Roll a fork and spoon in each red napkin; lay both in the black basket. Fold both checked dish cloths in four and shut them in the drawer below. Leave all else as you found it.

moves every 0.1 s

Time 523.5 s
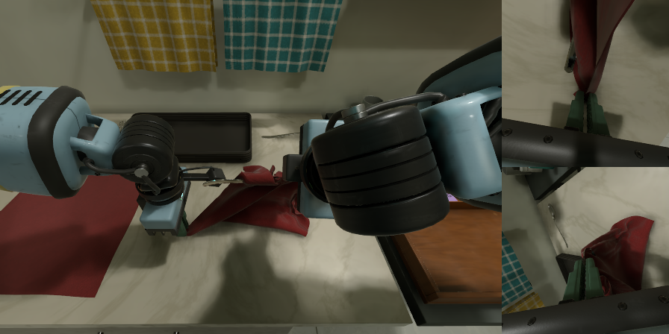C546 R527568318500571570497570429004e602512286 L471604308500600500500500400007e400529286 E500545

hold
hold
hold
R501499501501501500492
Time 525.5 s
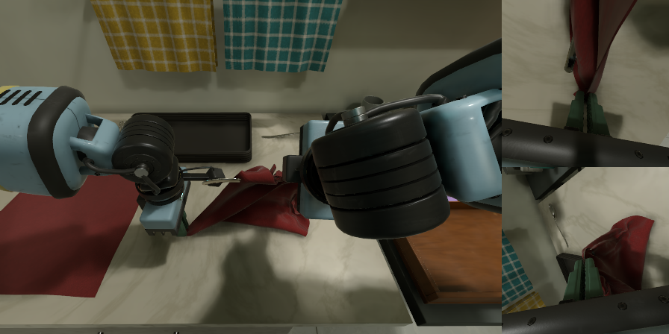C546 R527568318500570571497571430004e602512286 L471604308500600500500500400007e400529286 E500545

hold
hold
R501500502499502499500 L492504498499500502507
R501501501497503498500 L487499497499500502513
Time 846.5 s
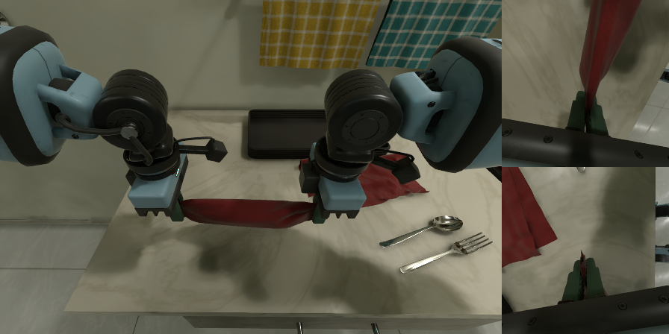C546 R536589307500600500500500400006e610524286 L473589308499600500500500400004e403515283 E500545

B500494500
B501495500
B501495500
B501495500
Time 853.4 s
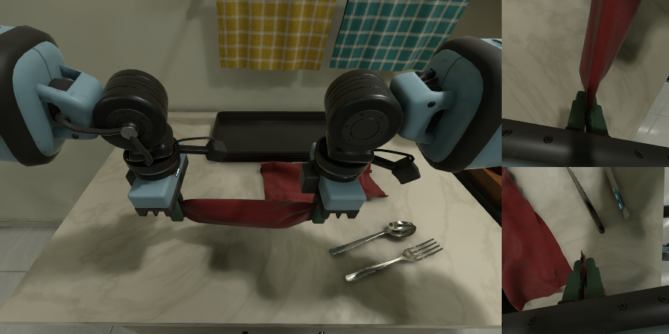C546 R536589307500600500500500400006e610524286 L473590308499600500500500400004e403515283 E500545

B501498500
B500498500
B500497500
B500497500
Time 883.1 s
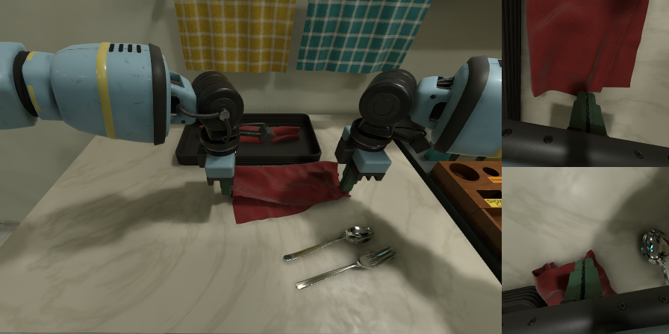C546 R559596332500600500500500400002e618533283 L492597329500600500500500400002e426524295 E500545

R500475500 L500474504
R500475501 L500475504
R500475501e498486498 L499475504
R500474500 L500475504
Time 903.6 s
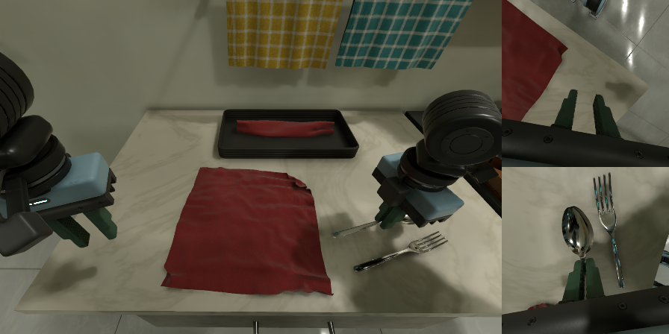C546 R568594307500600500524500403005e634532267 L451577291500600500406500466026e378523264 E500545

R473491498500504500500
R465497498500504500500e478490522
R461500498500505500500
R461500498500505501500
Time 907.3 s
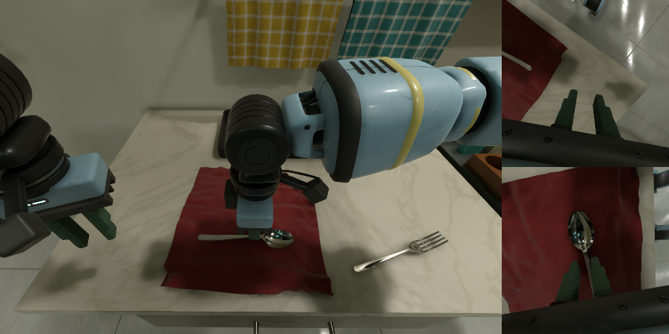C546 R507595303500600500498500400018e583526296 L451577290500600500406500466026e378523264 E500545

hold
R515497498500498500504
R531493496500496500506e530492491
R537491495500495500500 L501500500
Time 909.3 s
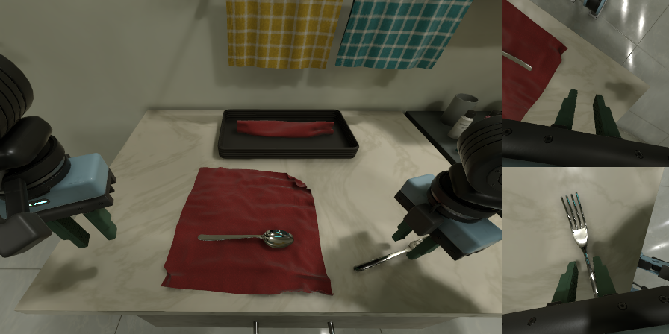C546 R575597296500600500529500404024e641535257 L451577290500600500406500466026e378523264 E500545

hold
hold
hold
R500505499
R500510498500500501497e500501499
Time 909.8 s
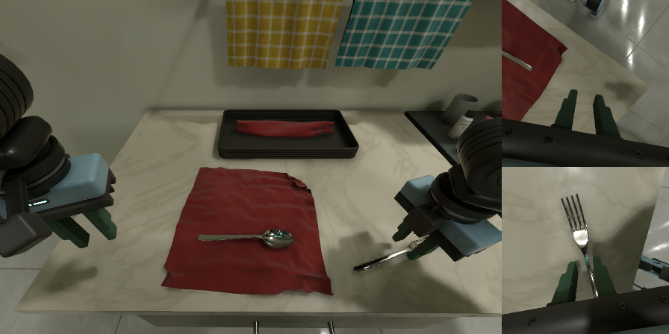C546 R576598296500600500529500404024e642536257 L451577290500600500406500466026e378523264 E500545

R499513498
R499511499500500500500
R499507499
hold
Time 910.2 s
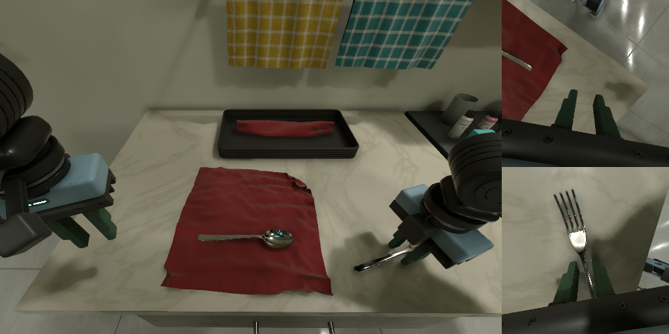C546 R575602296500600500529500404021e642537257 L451577290500600500406500466026e378523264 E500545

hold
R501500500500500500479
hold
R500500500
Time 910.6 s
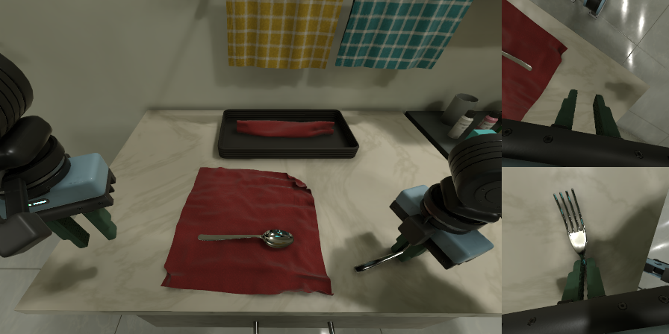C546 R575602296500600500529500404006e642537257 L451577290500600500406500466026e378523264 E500545

hold
hold
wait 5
R500492500
R498483501
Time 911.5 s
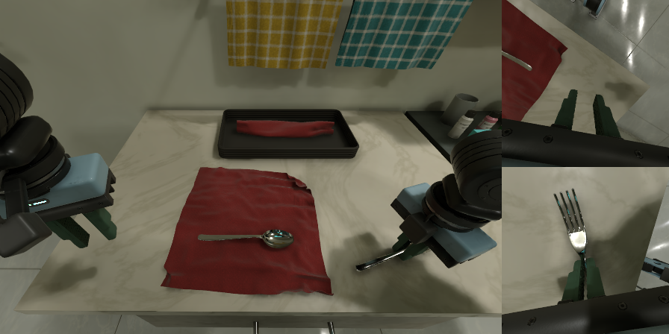C546 R575600296500600500529500404006e642536257 L451577290500600500406500466026e378523264 E500545

R491481502500501500500
R484482502500503500500
R481483503500504500500
R480484503500504500500
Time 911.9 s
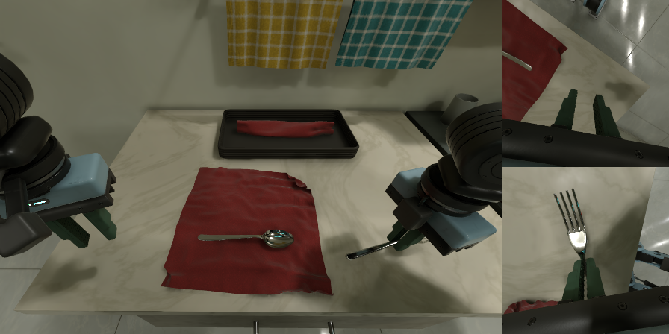C546 R568592297500600500525500403006e638533261 L451577290500600500406500466026e378523264 E500545

R472490504500504500500e481487523
R464497505500505500500e473487530
R460500505500505500500e471490531
R459500504500505500500e469492530
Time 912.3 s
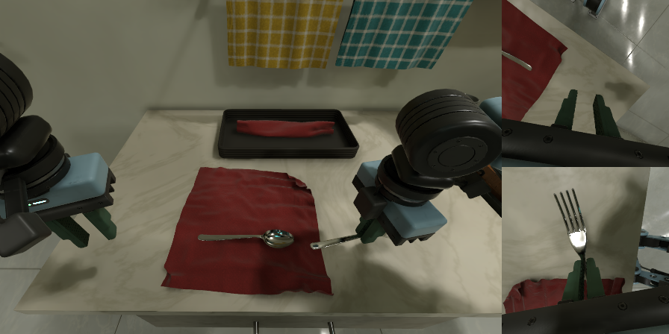C546 R553591299500600500518500402006e628527273 L451577290500600500406500466026e378523264 E500545

R459501504500505500500e466494529
R459500505500505501500e465495526
R459500505500505501500e463496524
R460500504501505500500e464495521
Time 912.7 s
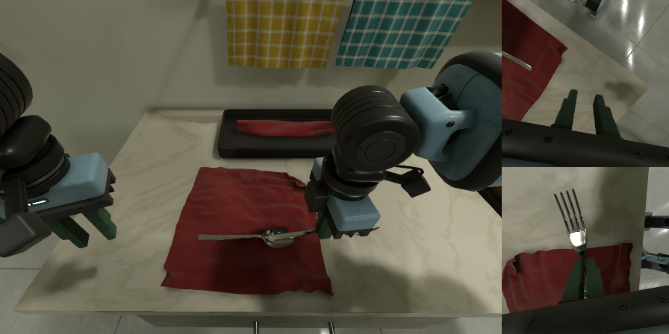C546 R535591300500600499510499401006e612525285 L451576290500600500406500466026e378522264 E500545

R459500504501506500500e461497520
R459500505500506500500e463497517
R460501504500505501500e462497514
R461501504500505501500
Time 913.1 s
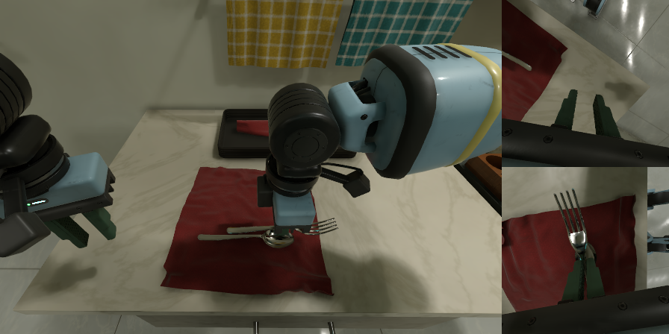C546 R517591302500600500501500400006e595523292 L451576290500600500406500466026e378522264 E500545

R471503503
R481507502500502500500
R486509501
R487509501
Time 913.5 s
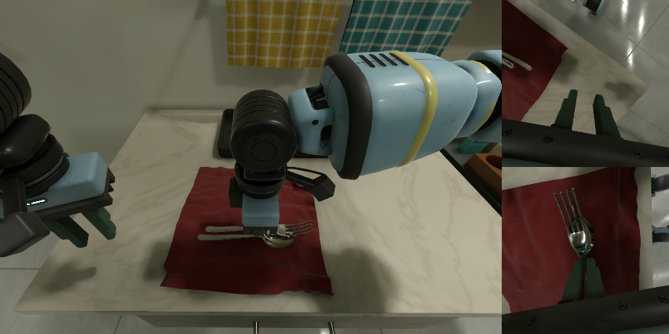C546 R508594303500600500499500400006e585525296 L451576290500600500406500466026e378522264 E500545

R486509501501501500500
R487509501
R492505500
hold
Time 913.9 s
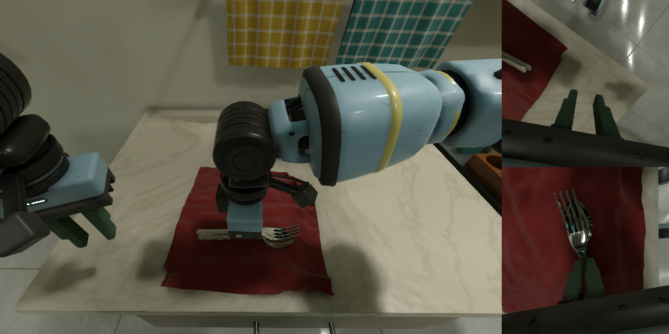C546 R504596303500600500498500400006e580527297 L451576290500600500406500466026e378522264 E500545

R500500500
hold
hold
R500502500
R499504500
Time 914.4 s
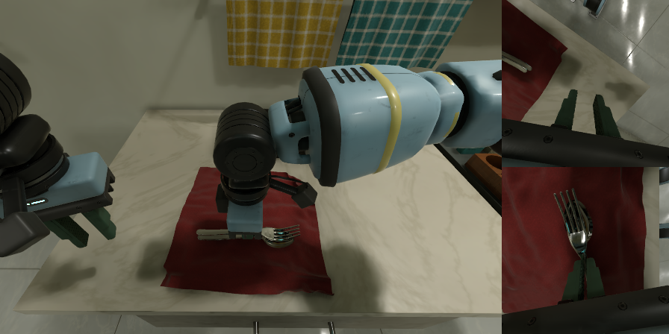C546 R504597303500600500498500400006e580527297 L451576290500600500406500466026e378522264 E500545

R499505500
R499504500
R499504500
R499504500
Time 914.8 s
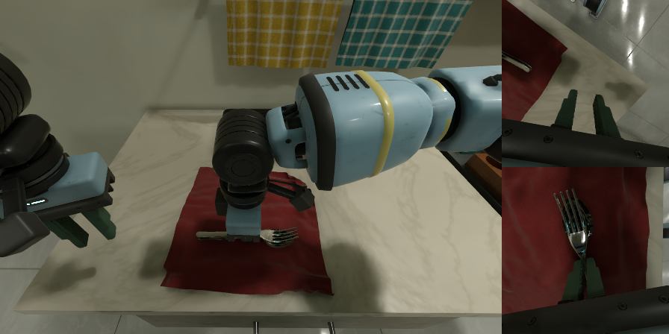C546 R503599303500600500498500400006e579528297 L451576290500600500406500466026e378522264 E500545

R500503500
R501500500
hold
hold
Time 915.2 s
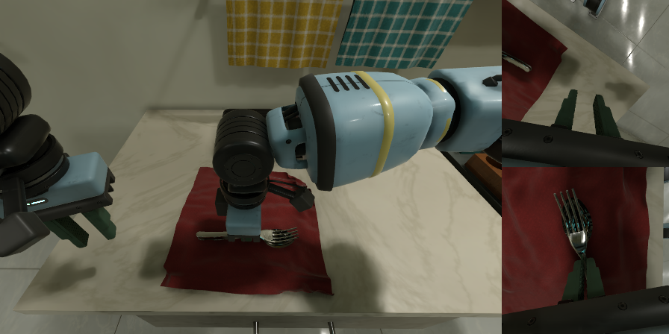C546 R503599303500600500498500400006e579528297 L451576290500600500406500466026e378522264 E500545

R500500500
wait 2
R500500500499501500510
R500500500499501500508
hold
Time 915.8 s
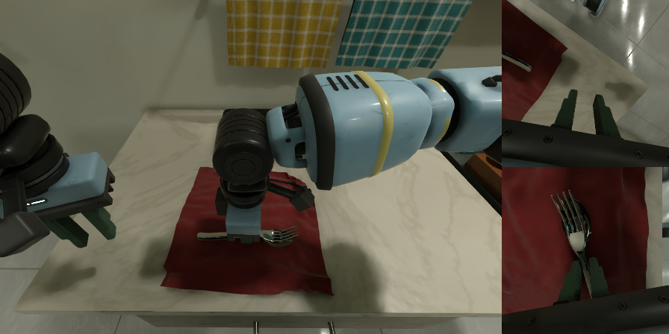C546 R503599303500600499497499400014e579529297 L451576290500600500406500466026e378522264 E500545

R500500500500500500504
hold
R500499500
R500492500
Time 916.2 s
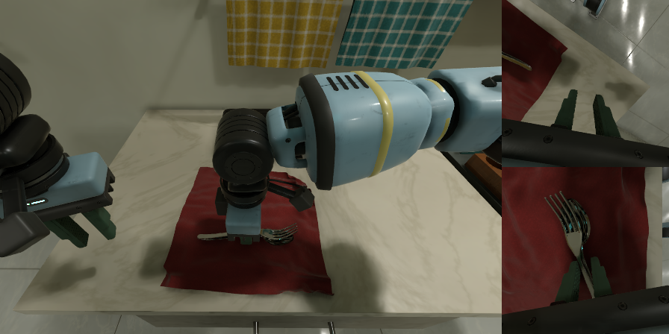C546 R503599303500600499497499400018e579529297 L451576290500600500406500466026e378522264 E500545

R500485500500500500504
R500482500
R500484500
R500489500
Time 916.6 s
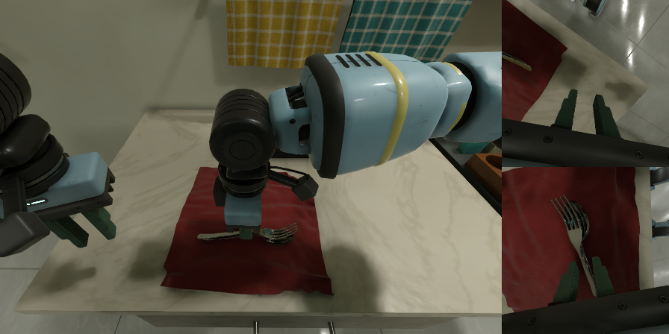C546 R503592303500600499497499400022e580525297 L451576290500600500406500466026e378522264 E500545

hold
hold
hold
R506499497500507500500 L504503498500502500500
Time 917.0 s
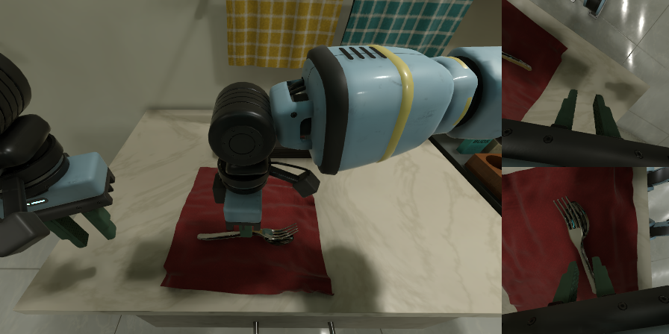C546 R504591303500600499495499400022e580525296 L451576290500600500406500466026e378522264 E500545

R512498493500514500500 L508506497500504500500
R515497491500517500500e515491495 L510508496500505500500
R514497491500517500500 L510508496500505500500
R513496492500516500500 L509507496500504500500
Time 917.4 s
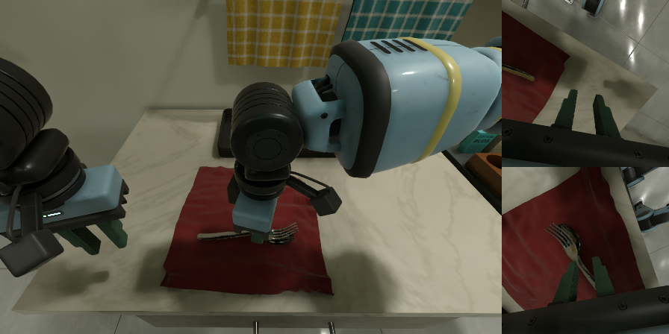C546 R510589299500600500471500404022e586522295 L455579288500600500404500473026e381523267 E500545

R514497491500516500503 L509507496500504500500
R515497491500517500500 L509508496500504500500
R514497491500517500500 L510508496500505500500
R514497491500516499500 L510508496500505500500
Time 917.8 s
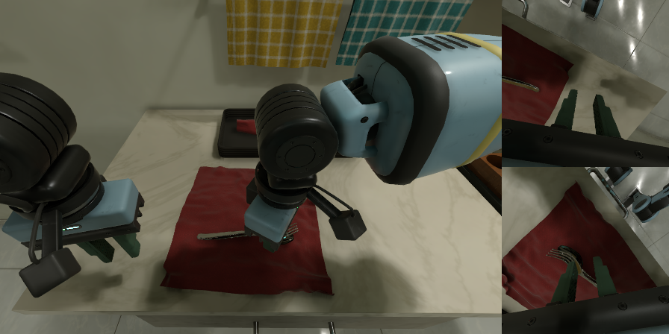C546 R516588295500600500447500415025e592520292 L459583287500600500402500480026e383523270 E500545

R514497492500516499500 L509507496500505500500
R514496492500516500500e513492493 L509507496500504500500
R513497491500516500500e513492493 L509507497500504500500
R511501491500516500500e511494494 L508507497500504500500
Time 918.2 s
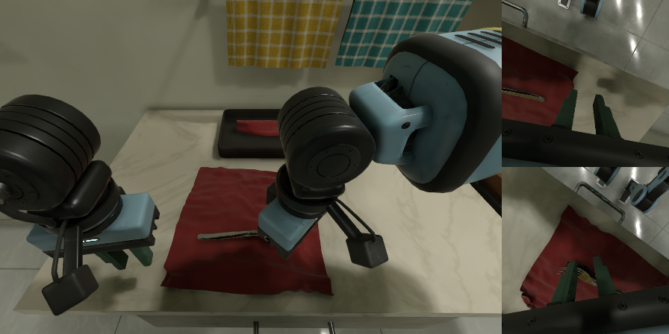C546 R522587291500600500428500430025e597517290 L463586285499600500401499486026e387524274 E500545

R509504492500515500500 L507507498500503500500
R508505492500515500500 L507506498500503499500
R509505492500515500500 L507506498500503499500
R509505492500515500500 L507506498500503500500e507499506
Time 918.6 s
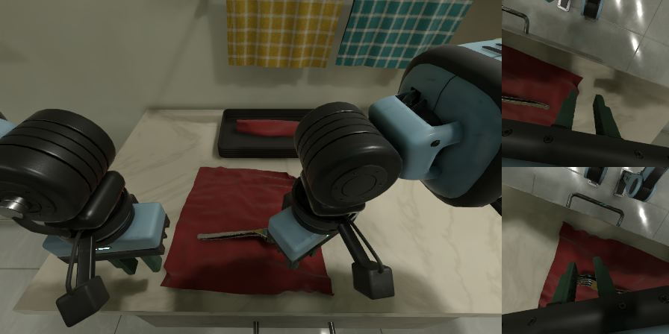C546 R526589288500600500414500448025e601516288 L466589284500600500400500491026e389525277 E500545

R508505491500514500500 L507506499e507497506
R508506491500514500500 L506506499500502500500
R508506492500515500500 L506506498500503500500
R508505492500515500500 L507506498500503500500
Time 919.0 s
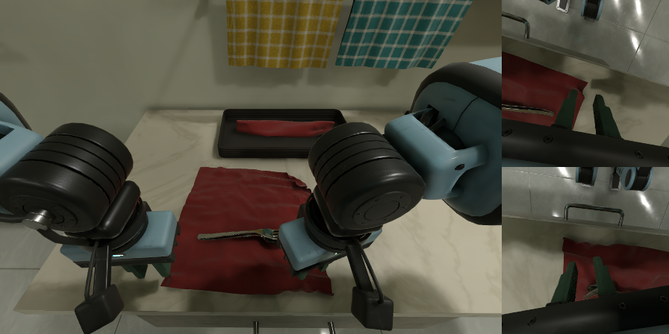C546 R529592284500600500405500469025e604517287 L469592284500600500400500495026e393525279 E500545

R509505492499514500500 L507506498500502500500
R509505492499514500500 L506506498500502500500
R508505492500514500500 L506506498500503500500
R508505492501515500500e505498496 L507506498500503500500
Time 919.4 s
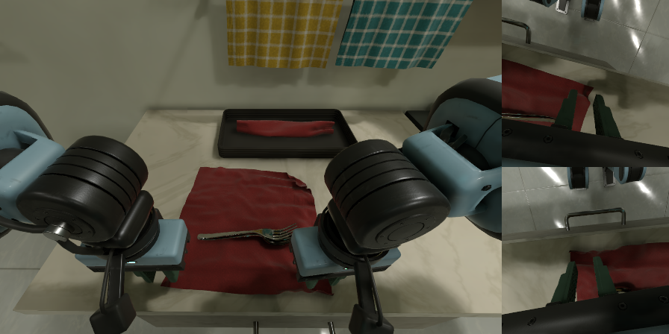C546 R533594281500600500400500490025e607517285 L472595283500600500400500499026e396526282 E500545

R508505492500514500500e504498496 L507506499500502500500
R505503495500508500500e503497497 L504504499
Re500499499
hold
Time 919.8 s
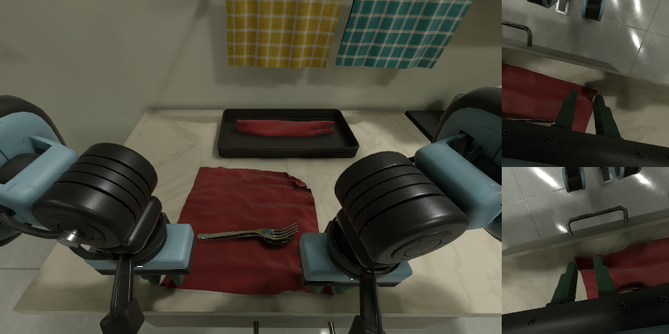C546 R535595279500600500400500500025e608516284 L473596282500600500400500500026e398527284 E500545

hold
R500505501 L500505500
R499510501 L500509501500501500500
R499511501 L500511501
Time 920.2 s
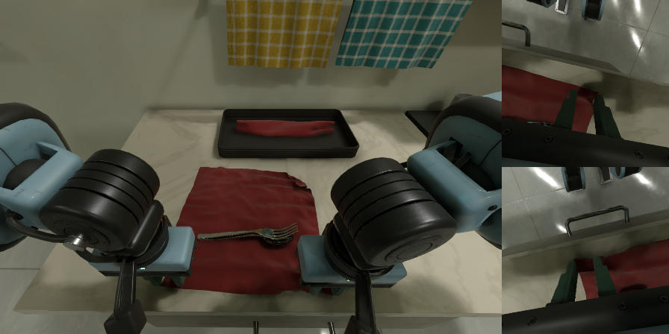C546 R535598279500600500400500500025e608517285 L473598283500600500400500501026e398528284 E500545

R498511501 L501511500
R498511501 L501511500
R499510500 L500510500
R500506500500501500500 L500506500
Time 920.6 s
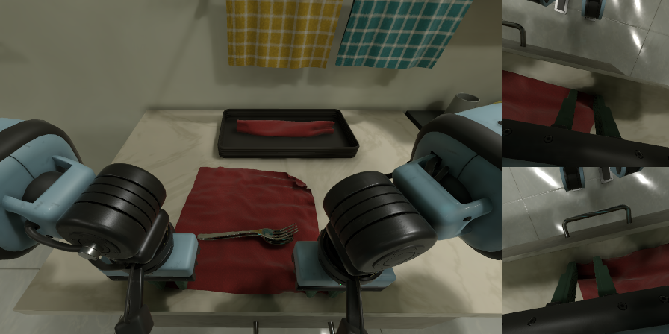C546 R534602279500600500400500500025e607520287 L473603283500600500400500501026e398531285 E500545

L500502500
R500500500500500500500
R500500500
hold
R500501500 L500501500
R500502500 L500502500
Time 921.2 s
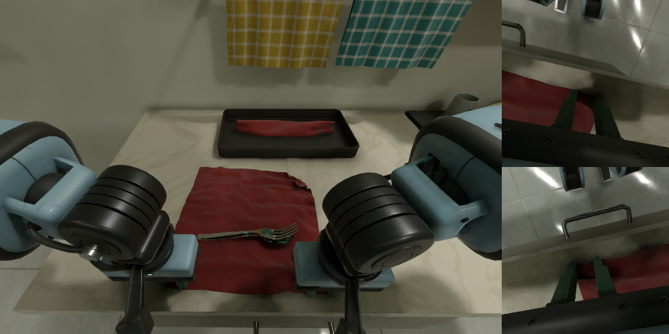C546 R534602280500600500400500501025e606521287 L473603283500600500400500501026e398531285 E500545

R500503500 L500503500
R500503500
R500503500
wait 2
R500503500499500500497 L500503500500500500496
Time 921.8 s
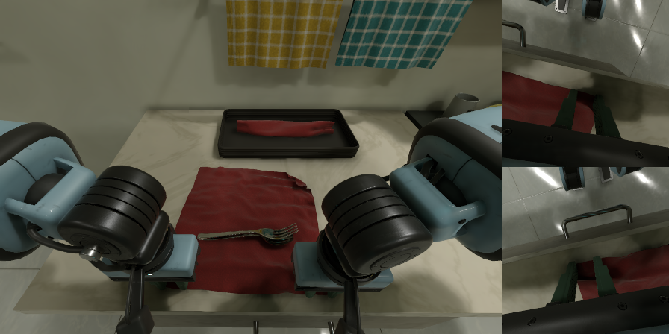C546 R534603280500600500400500501025e606521287 L474603283500600500400500501026e398532285 E500545

R499502500 L501502500
R499502500500500500495 L501503500500500500497
R498503500 L501503500
R498503500500500500497 L501502500499500501497
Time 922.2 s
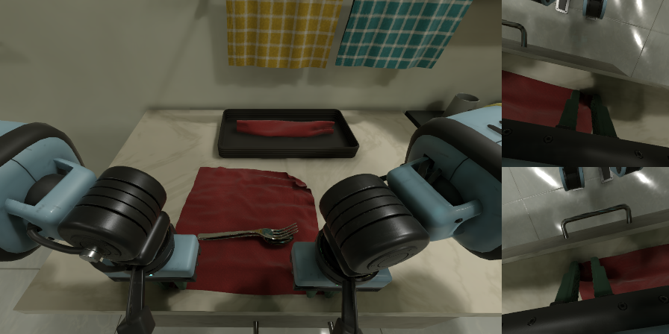C546 R533603280500600500400500501016e606521288 L474603283500600500400500501016e398532285 E500545

R498502500 L502503500
R499502500500500500496 L502503500500500500496
R498503500
R498503500500500500494 L501503500500500500494
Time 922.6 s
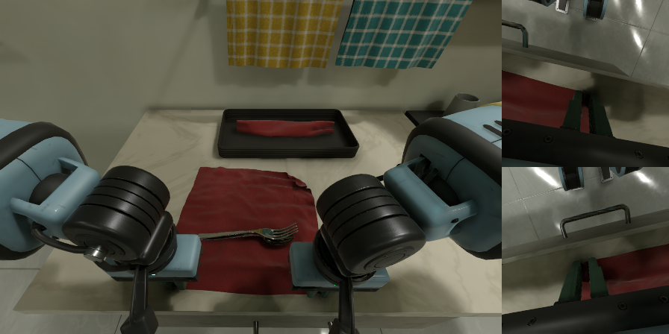C546 R533603280500600500400500501005e605521288 L475603283500600500400500501006e399532286 E500545

R496502500499500501494 L504503500500500500494
R495502500 L505503500500499500495
R496503500500500500495
L501503500
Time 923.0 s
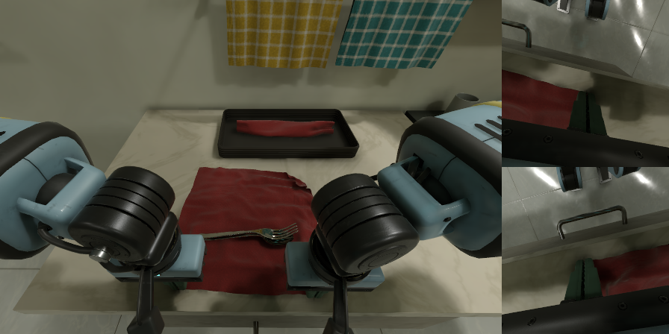C546 R531603280500600500400500501002e603521289 L476603283500600501400500500002e401532287 E500545

hold
hold
hold
R501496501498500500500 L500497501497501501500
R501490503495499500500 L500491502494501501500
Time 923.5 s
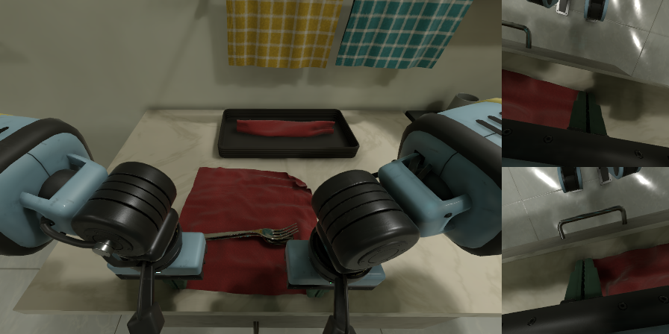C546 R532601280500600498400500501002e604521288 L476602283500600498400500501002e401531287 E500545

R501487507492499500500 L500487505491500500500
R500486508489500500500 L500485508489500500500
R500485509487500500500 L500485509488500500500
R500485510487500501500 L501485510487500500500
